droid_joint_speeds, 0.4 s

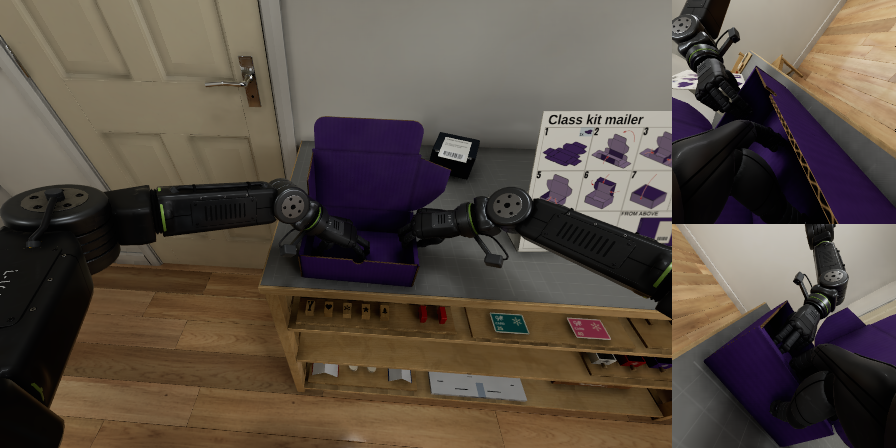R joints 71 48 -86 89 121 -40 -77, 551 -113 47, 27 24 -93, -2 97 25, 9, tips 11 31 104, 20 52 104, 5 53 104, -9 37 48, -18 35 43. L joints 80 34 -100 90 100 -37 -45, 534 37 13, 19 -2 -98, -3 100 -3, 81, tips 13 11 102, 21 -86 105, 5 -90 105, -9 -34 55, -18 -32 50. Torso joints 678. Base. Head 6 46. Camera 130 7 530, 69 7 -72, 11 -99 0

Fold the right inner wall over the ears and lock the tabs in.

[0.20, 0.06, -0.05, 0.11, 0.01, -0.05, 0.16, 0.54, 0.002, -0.052, 0.001, 0.000, 0.034, 0.000, 0.000, 0.031, 0.000, 0.000, -0.005, 0.009, 0.001, -0.004, 0.004, 0.00, 0.00, 0.00, 0.01, -0.01, 0.00, 0.01, 0.12, 0.000, 0.000, 0.000, -0.003, 0.000, 0.000, 0.000, 0.000, 0.000, 0.000, 0.000, 0.000, 0.000, 0.000, 0.000, 0.000, 0.000, 0.000, 0.000, 0.00, 0.00]
